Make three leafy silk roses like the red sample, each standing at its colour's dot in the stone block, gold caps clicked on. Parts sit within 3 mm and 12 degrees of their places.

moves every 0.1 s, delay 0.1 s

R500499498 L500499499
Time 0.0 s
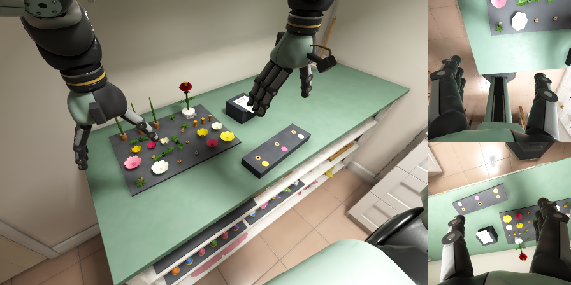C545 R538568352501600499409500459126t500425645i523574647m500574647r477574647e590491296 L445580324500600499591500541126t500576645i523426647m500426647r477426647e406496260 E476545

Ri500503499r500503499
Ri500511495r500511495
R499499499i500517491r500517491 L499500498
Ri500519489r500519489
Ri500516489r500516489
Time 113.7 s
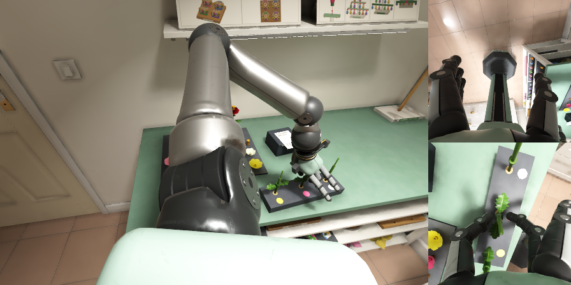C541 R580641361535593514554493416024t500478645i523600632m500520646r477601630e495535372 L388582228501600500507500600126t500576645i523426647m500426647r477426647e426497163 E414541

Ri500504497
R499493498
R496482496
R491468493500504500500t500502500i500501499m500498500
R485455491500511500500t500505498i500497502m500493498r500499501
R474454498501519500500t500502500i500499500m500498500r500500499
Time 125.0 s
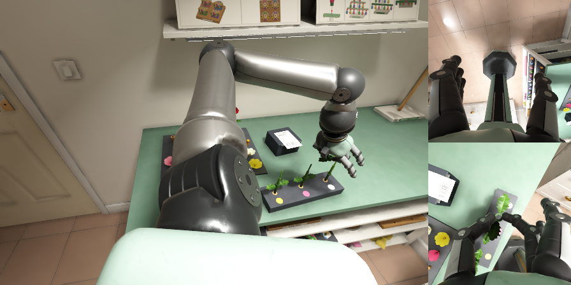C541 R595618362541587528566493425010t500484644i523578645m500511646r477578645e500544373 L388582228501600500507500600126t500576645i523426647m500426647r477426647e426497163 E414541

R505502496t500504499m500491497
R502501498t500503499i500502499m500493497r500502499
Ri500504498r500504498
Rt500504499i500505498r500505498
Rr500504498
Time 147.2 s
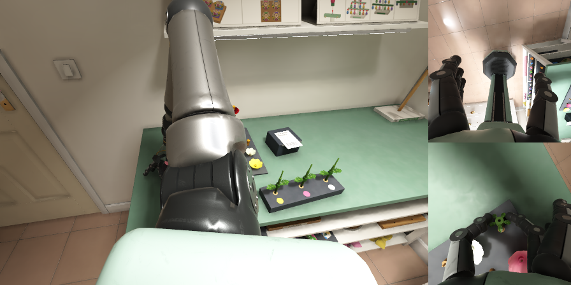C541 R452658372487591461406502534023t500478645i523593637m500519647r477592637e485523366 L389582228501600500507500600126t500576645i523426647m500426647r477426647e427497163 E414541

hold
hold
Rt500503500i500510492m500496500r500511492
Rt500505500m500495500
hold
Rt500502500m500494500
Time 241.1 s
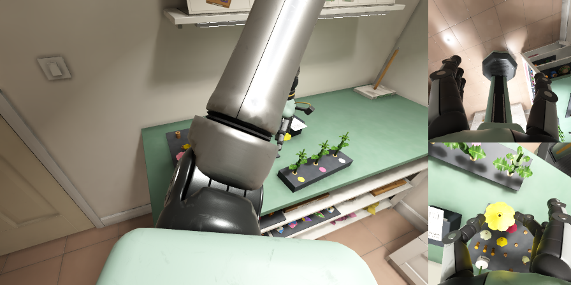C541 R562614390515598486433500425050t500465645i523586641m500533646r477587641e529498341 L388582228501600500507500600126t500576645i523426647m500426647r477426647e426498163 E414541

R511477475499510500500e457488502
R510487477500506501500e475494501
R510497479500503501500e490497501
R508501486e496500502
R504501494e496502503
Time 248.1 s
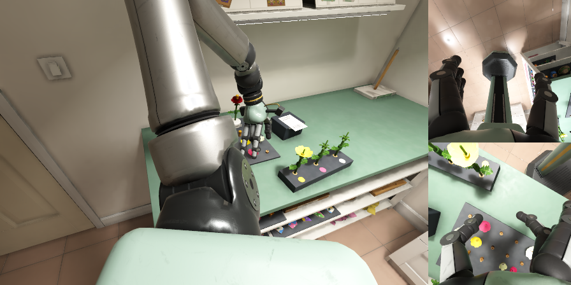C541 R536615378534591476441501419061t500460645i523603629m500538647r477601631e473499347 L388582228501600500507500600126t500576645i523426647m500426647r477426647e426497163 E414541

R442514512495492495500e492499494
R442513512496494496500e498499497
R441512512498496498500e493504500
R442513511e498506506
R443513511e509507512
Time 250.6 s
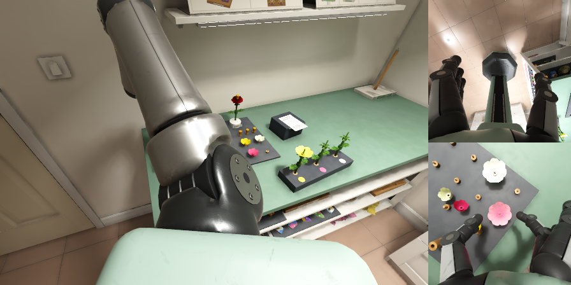C541 R463636393543586474451499413061t500460645i523603629m500538647r477601631e459518354 L389582228501600500507500600126t500576645i523426647m500426647r477426647e427497163 E414541

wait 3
R503504498
R505509497500501501500
R505514498
R503516499
R501515499
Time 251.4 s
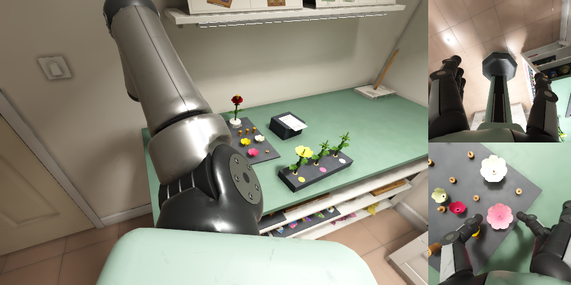C541 R465641393543587474450498413061t500460645i523603629m500538647r477601631e460520356 L389582228501600500507500600126t500576645i523426647m500426647r477426647e427497163 E414541

R500513499
R501508498
R501503499t500502500m500498500r500502498
R501500499t500505500m500495500
hold
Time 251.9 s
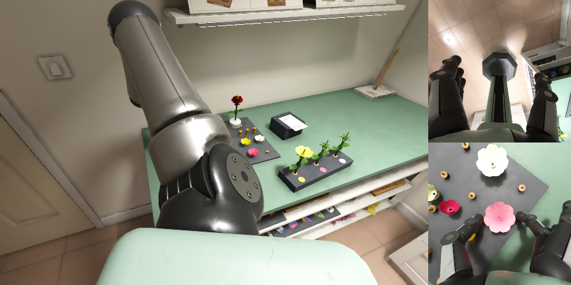C541 R465646393543587474450498413060t500460645i523603629m500538647r477601631e460524358 L389582228501600500507500600126t500576645i523426647m500426647r477426647e427497163 E414541

Rt500505500m500495500
R501499499t500505500m500495500
Rt500502500i500500501m500497500r500502498
Rt500504499i500497503m500493498r500499500
Ri500494505r500497502
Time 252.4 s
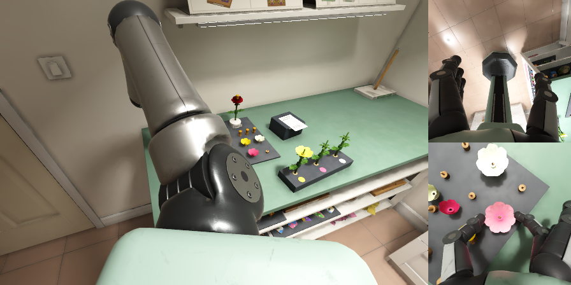C541 R465646393542587474450498413052t500464645i523603629m500534647r477600632e460524358 L389582228501600500507500600126t500576645i523426647m500426647r477426647e427497163 E414541

Rt500505499i500494505m500492498r500497503
Ri500494505m500493499r500499501
Ri500494505
Ri500493505r500499501
Ri500496503
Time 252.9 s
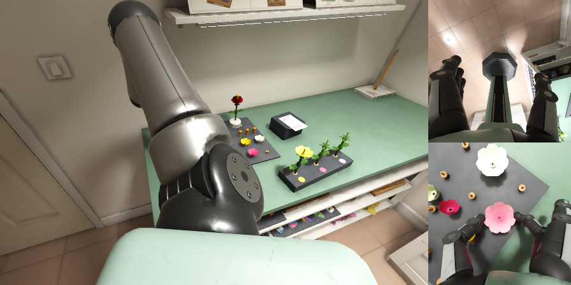C541 R465646393542587474450498413051t500464645i523594636m500533646r477595636e460524358 L389582228501600500507500600126t500576645i523426647m500426647r477426647e427497163 E414541

R501498499
R501494499i500498501
R501489499i500499500
R503481499
R509474498i500498501
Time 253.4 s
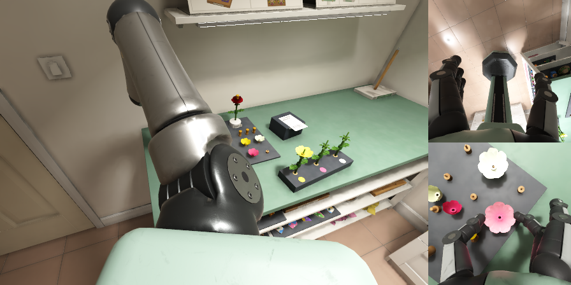C541 R465644393542587474450498413051t500464645i523589639m500533646r477594636e460523357 L389582228501600500507500600126t500576645i523426647m500426647r477426647e427497162 E414541

R527472497
R545476495e517476493
R557480494
R562482495
R562483495
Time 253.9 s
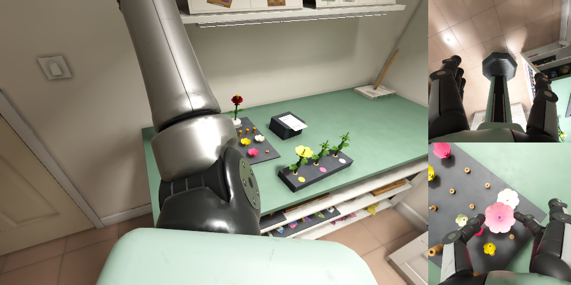C541 R485631391542587474451498413051t500464645i523588640m500533646r477594636e468510354 L389582228501600500507500600126t500576645i523426647m500426647r477426647e427497163 E414541

R563483494
R562483494e515487494
R562483494500499499500
R562483494500496499500
R563482493500494499500
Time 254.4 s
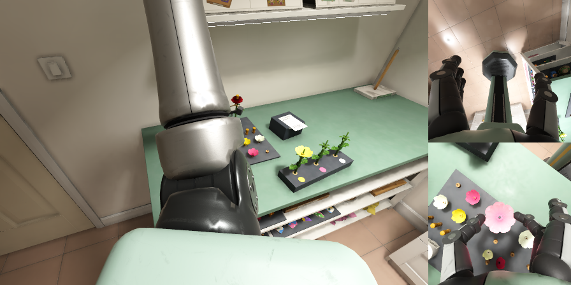C541 R518622389543587475452498413051t500464645i523588640m500533646r477594636e480501351 L389582228501600500507500600126t500576645i523426647m500426647r477426647e427497163 E414541

R562482494501492500500
R563482494501489500500
R563483494500488499500
R563483493500488499500e509499500
R563483493500488499500e512500502
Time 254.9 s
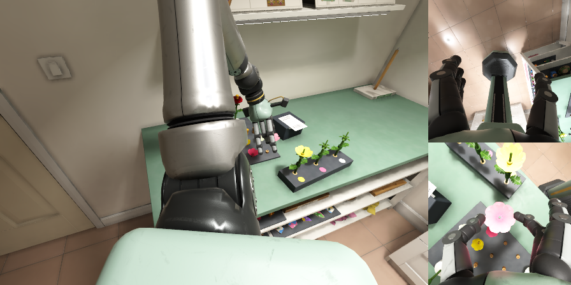C541 R548614387546587482466498406051t500464645i523588640m500533646r477594636e487497348 L388582228501600500507500600126t500576645i523426647m500426647r477426647e426497163 E414541

R561484493500490499500e517501503
R558487494501492500500e521503505
R551492495501494500500e521505506
R539497496500496499500
R525501497
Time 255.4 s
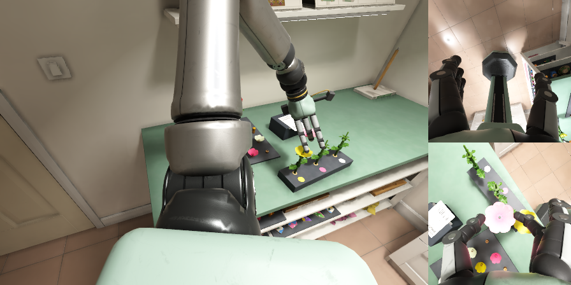C541 R582608384548587490483498401051t500464645i523588640m500533646r477594636e496498350 L388582228501600500507500600126t500576645i523426647m500426647r477426647e426497163 E414541

R513502498
hold
hold
R501499499
hold
hold
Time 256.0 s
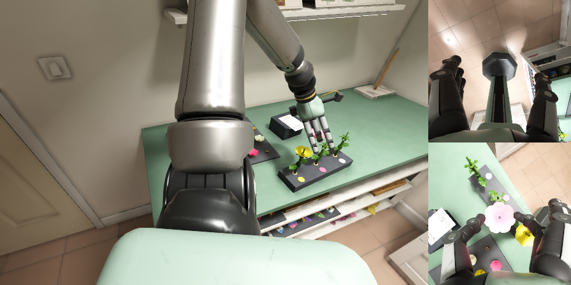C541 R586608384549587491484498401051t500464645i523588640m500533646r477594636e500500352 L388582228501600500507500600126t500576645i523426647m500426647r477426647e426497163 E414541

hold
hold
hold
hold
R501500499
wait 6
R511501497501500499500
R521502496501500497500
R524503496501500496500
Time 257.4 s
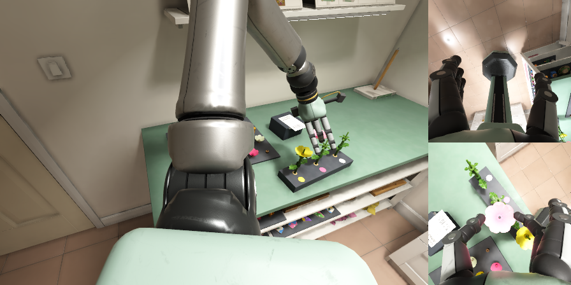C541 R589609383550586491484499401051t500464645i523588640m500533646r477594636e501500352 L388582228501600500507500600126t500576645i523426647m500426647r477426647e426497163 E414541

R521502496500500497500
R515501497500500498500
R508500498
hold
hold
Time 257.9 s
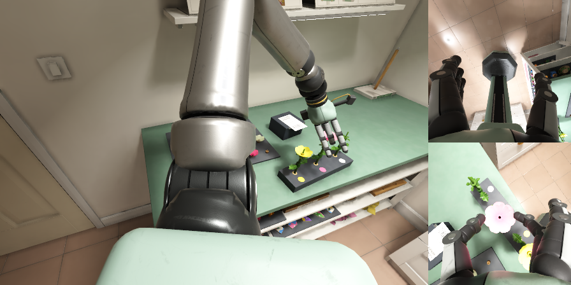C541 R597610382553584491484500401051t500464645i523588640m500533646r477594636e504504355 L388582228501600500507500600126t500576645i523426647m500426647r477426647e426497163 E414541

R501499499
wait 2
R501501499
R501502499
R501503499
R501504500
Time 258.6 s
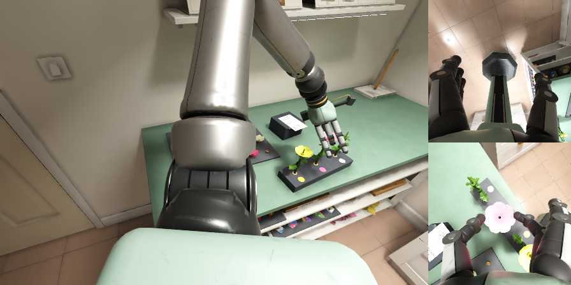C541 R597611382553584491484500401051t500464645i523588640m500533646r477594636e505504355 L388582228501600500507500600126t500576645i523426647m500426647r477426647e426497163 E414541

R501505500
R501504499
R501504498
R501504498
R501504499
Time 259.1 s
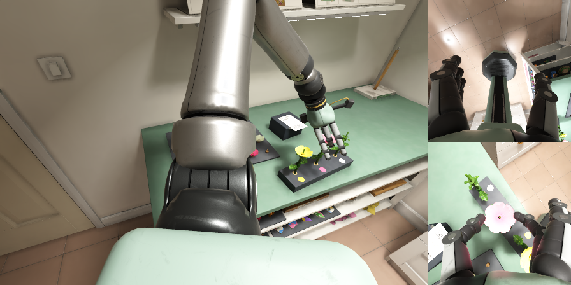C541 R597614382553584491484500401051t500464645i523588640m500533646r477594636e505505356 L388582228501600500507500600126t500576645i523426647m500426647r477426647e426497163 E414541

R501504499
R500505499
R500505499
R501504499
R501503499
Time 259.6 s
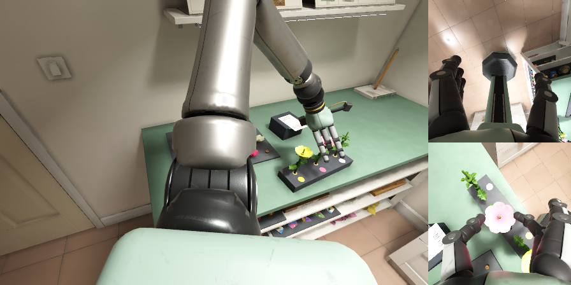C541 R597616382553584491484500401051t500464645i523588640m500533646r477594636e506507357 L388582228501600500507500600126t500576645i523426647m500426647r477426647e426497163 E414541

R501502499
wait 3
Rt500503500m500497500
Rt500499500m500499500
Rm500501500
Rt500499500
Rt500499500m500501500
Rt500498500m500501500
Rt500496500m500503500
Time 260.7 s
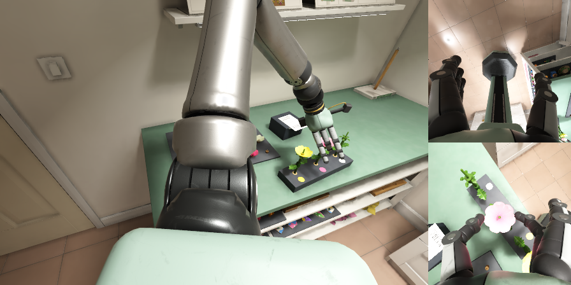C541 R597617382553584491484500401054t500463645i523588640m500535646r477594636e506508357 L388582228501600500507500600126t500576645i523426647m500426647r477426647e426497163 E414541

Rm500503500
Ri500507495m500503500r500504497
Rt500499500i500511493m500502500r500506495
Ri500511492
Ri500508494r500504496
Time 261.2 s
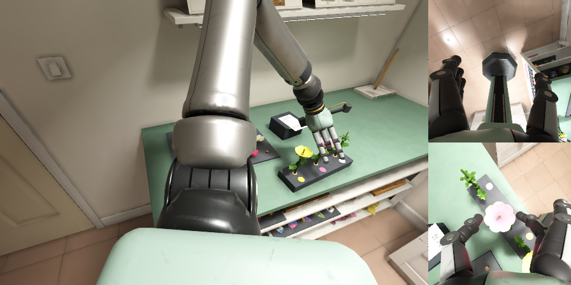C541 R597617382553584491484500401061t500460645i523596635m500538646r477597634e506507357 L388582228501600500507500600126t500576645i523426647m500426647r477426647e426497163 E414541

Ri500505496r500504496
hold
Ri500501499r500502498
R501493499
R500482499
R490475503501501500500i500502498
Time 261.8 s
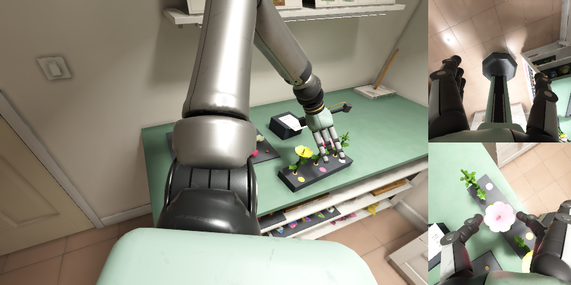C541 R597617382553584491484500401061t500460645i523602630m500538646r477597634e506507357 L388582228501600500507500600126t500576645i523426647m500426647r477426647e426497163 E414541

R472477510501503501500
R456484517500504502500
R446493521500506503500
R443500520500508503500
R442503518501508504500
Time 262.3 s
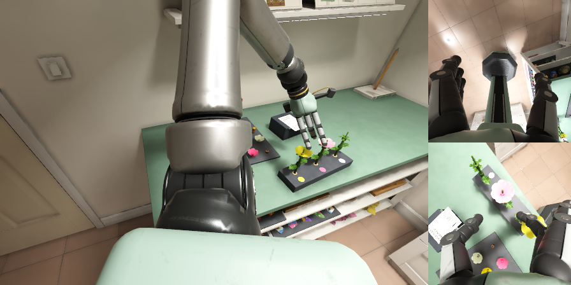C541 R580607389551585489478501402061t500460645i523601631m500538646r477596635e496500352 L388582228501600500507500600126t500576645i523426647m500426647r477426647e426497163 E414541

R441506513501509504500
R441509505501510504500
R440513499501510505500
R442516493501510505500
R443518489501510504500
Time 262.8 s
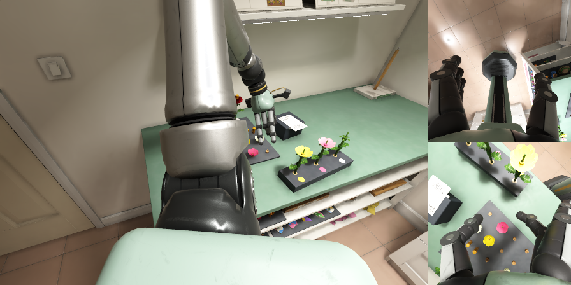C541 R547611394543588482461500408061t500460645i523601631m500538646r477596635e488497349 L388582228501600500507500600126t500576645i523426647m500426647r477426647e427497163 E414541

R442519488501510504500
R444519487501510504500
R444519487502509504500
R443520487502509504500e498504503
R442520486501508504500e496506506
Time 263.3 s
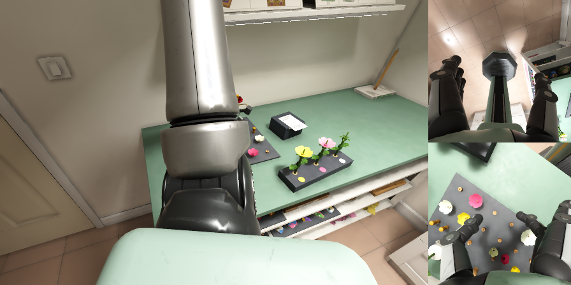C541 R516622388534591478446500416061t500460645i523601631m500538646r477596635e488496348 L388582228501600500507500600126t500576645i523426647m500426647r477426647e427497163 E414541

R447518487501506503500
R453518490501505502500
R466518492501503502500
R483518495
R495514497
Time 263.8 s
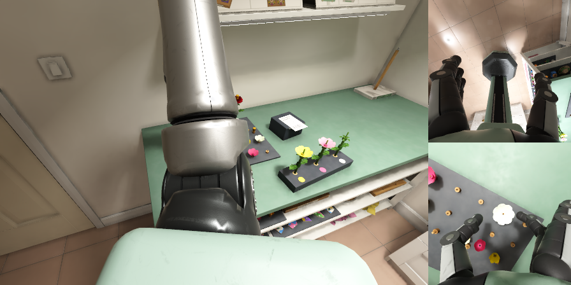C541 R489632382528593477437500423061t500460645i523601631m500538646r477596635e486501352 L389583228501600500507500600126t500576645i523426647m500426647r477426647e427497163 E414541

R499507499
hold
hold
hold
hold
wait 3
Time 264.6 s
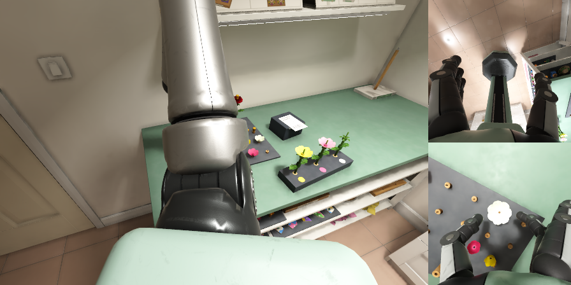C541 R487636382527593477437499423061t500460645i523601631m500538646r477596635e485504354 L389582228501600500507500600126t500576645i523426647m500426647r477426647e427497163 E414541

R501504499
R502509499499501500500
R503513499
R502515500
R501515500
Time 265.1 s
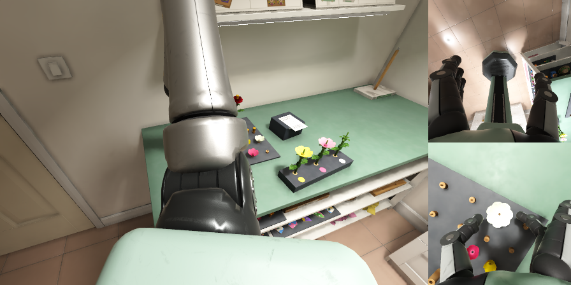C541 R488641381527593475436498423061t500460645i523601631m500538646r477596635e485507356 L389582228501600500507500600126t500576645i523426647m500426647r477426647e427497163 E414541

R501512499
R501507498
R501503499t500502500i500502498m500498500r500507494
Rt500505500m500495500
hold
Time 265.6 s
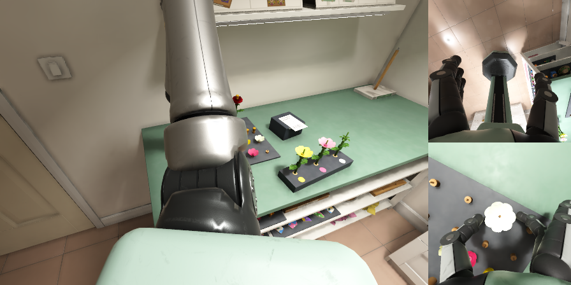C541 R488646382527593475436498423060t500460645i523601631m500538646r477597634e485511359 L389582228501600500507500600126t500576645i523426647m500426647r477426647e427497163 E414541

R500499499t500505500m500495500
Rt500505500m500495500
Rt500501500m500499500
Rt500503499i500501499m500494499r500501499
Rt500504499i500498502m500493499r500498502
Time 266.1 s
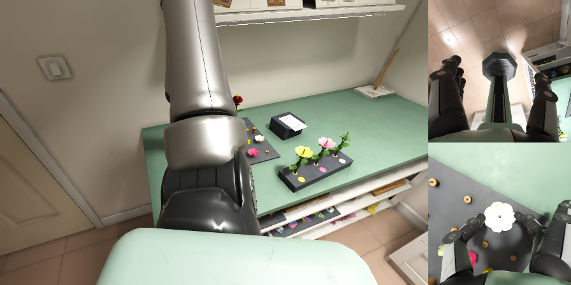C541 R488646382527593476436498423052t500464645i523600631m500534647r477600631e485511360 L389582228501600500507500600126t500576645i523426647m500426647r477426647e427497163 E414541

Rt500505499i500496503r500496503
Ri500496503m500493499r500496503
Ri500497503r500497503
Ri500495504r500495504
Ri500496503r500496503
R501498499i500499501r500499501
R501495499
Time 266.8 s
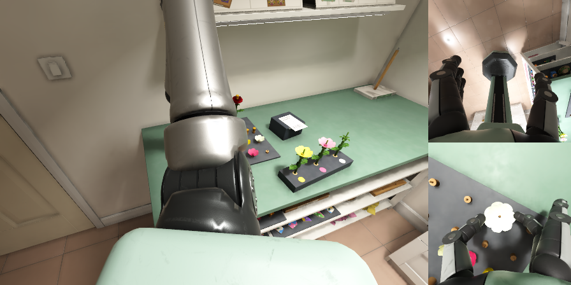C541 R488646382527593476436498423051t500465645i523592638m500533646r477593638e485511360 L389582228501600500507500600126t500576645i523426647m500426647r477426647e427497163 E414541

R501490499e497493494
R502482499e498488491
R506475499e501483488
R522472501e507481486
R539472504e511481486
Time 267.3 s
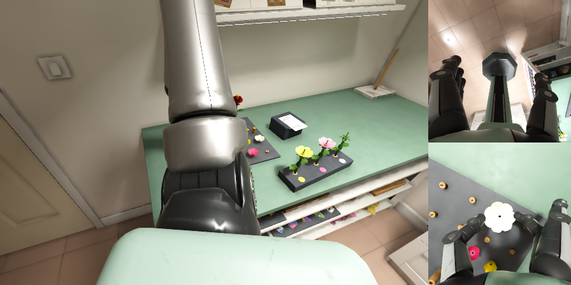C541 R489639382527593476436499423051t500465645i523593637m500533646r477593637e486505356 L389582228501600500507500600126t500576645i523426647m500426647r477426647e427497163 E414541

R550473505e513483487
R556476506e513487490
R557478505e512491492
R558477505e512492493
R557478505e511495495
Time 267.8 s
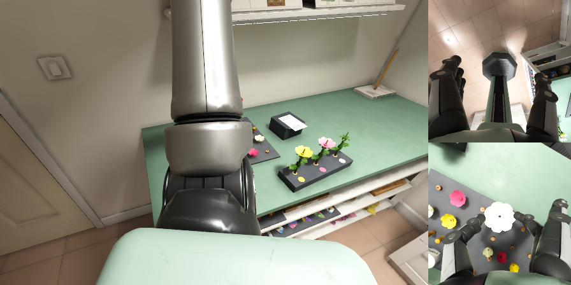C541 R514626385527593475436498423051t500465645i523593637m500533646r477593637e492497349 L389582228501600500507500600126t500576645i523426647m500426647r477426647e427497163 E414541

R558477505
R558478505500498499500
R557478505500495499500
R558479505500491499500
R558481505501489500500
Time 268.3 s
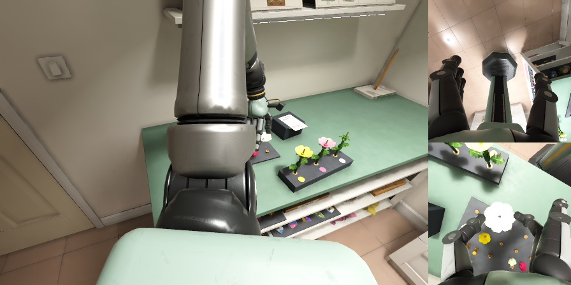C541 R545614388528593476439498421051t500465645i523593637m500533646r477593637e499495347 L388582228501600500507500600126t500576645i523426647m500426647r477426647e426497163 E414541

R559484505501486500500
R559488505500484499500
R560492505500484499500
R561496505500484499500
R562498505500485499500
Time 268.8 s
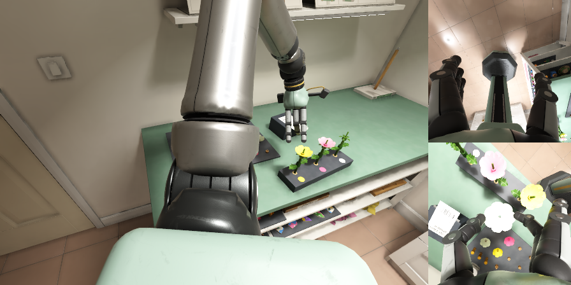C541 R576607392532593484461498408051t500465645i523593637m500533646r477593637e508498349 L388582228501600500507500600126t500576645i523426647m500426647r477426647e426497163 E414541

R560499505501486499500
R555501504501489500500
R546503503500493500500
R534503503500496499500
R522504502
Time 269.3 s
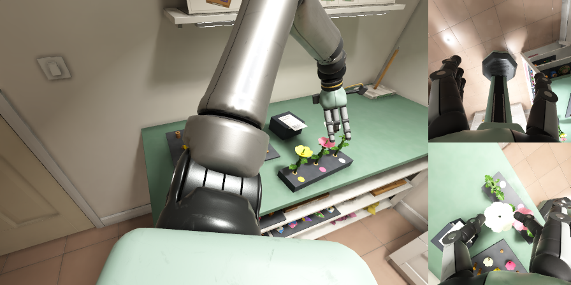C541 R606607395534593491482498402051t500465645i523593637m500533646r477593637e525508352 L388582228501600500507500600126t500576645i523426647m500426647r477426647e426497163 E414541

R512502500
R505501499
R502499499
hold
hold
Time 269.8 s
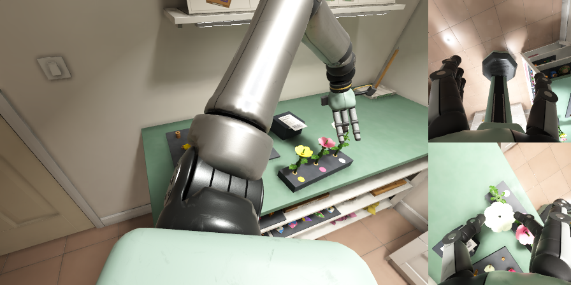C541 R613609396535593492484498401051t500465645i523593637m500533646r477593637e530511352 L388582228501600500507500600126t500576645i523426647m500426647r477426647e426497163 E414541

hold
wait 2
R510500497501500500500
R519502496502500501500
R522503495
R519502495
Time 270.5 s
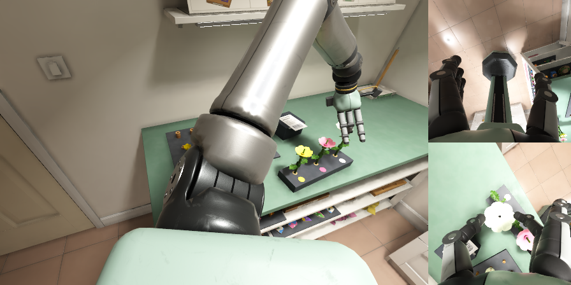C541 R618609395535594494484500401051t500465645i523593637m500533646r477593637e535511350 L388582228501600500507500600126t500576645i523426647m500426647r477426647e426497163 E414541

R512501496
R506500498
R502500499
hold
hold
hold
